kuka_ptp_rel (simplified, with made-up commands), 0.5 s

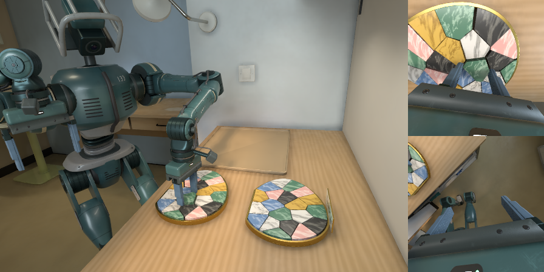R joints 114 66 -90 125 -69 102 -119, 341 -257 229, 0 0 -100, 0 -100 0, 110. L joints 92 14 -105 82 94 -76 81, 485 24 33, -1 0 -100, 24 -97 0, 59. Torso joints 332. Base. Camera 980 -355 444, -68 64 -35, 70 71 -7

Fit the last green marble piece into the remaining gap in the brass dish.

L: PTP_REL {A1 0.24, A2 0.03, A3 0.23, A4 0.12, A5 0.18, A6 -0.33, A7 0.29}
L: GRIP(74.2)
